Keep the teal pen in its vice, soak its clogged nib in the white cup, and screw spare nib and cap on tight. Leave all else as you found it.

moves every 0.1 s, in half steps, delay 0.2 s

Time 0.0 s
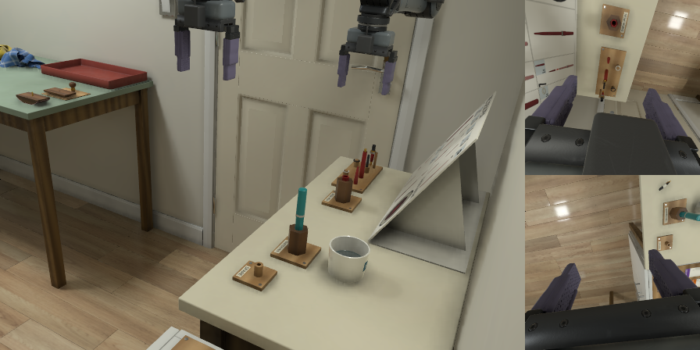C524 R475548472500600500588500452094e472511560 L561562518500600500413500549094e610515594

hold
R500498498
R499492492496496504500
R500480480489490511500
R501468466484484520500
R504458455478478526500
R513446449475472531500
R525438443469464535500
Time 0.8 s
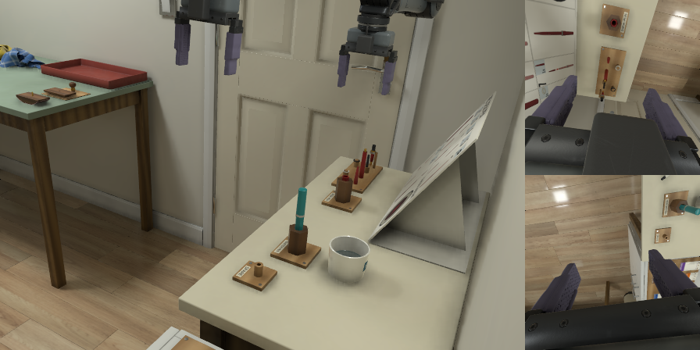C524 R475544468492599492591504458094e470510559 L561562518500600500413500548094e610515594

R538434440465458537500
R551436445463454538500
R561444448459450538500e449478491
R566466457457446532500e431474493
R566498476462444520500e419468498
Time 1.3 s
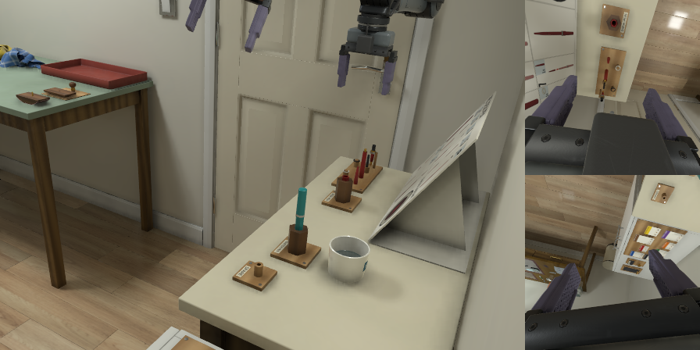C524 R486526451468581452594531490094e459503553 L561562518500600500413500548094e610515594

R563540506475442508500e414462502
R552580543494442501500e410458507
R526618582516446494500e413456512
R491640615535456493500e417454518
R452648645550470495500e424452521
